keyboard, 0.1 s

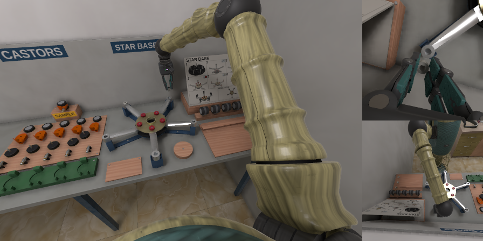R -81 457 855, 6 100 2, -97 7 -24, 20. Base. Head -24 42. Camera 624, 0 66 75, 100 0 0

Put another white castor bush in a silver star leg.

> f8 s5 x9
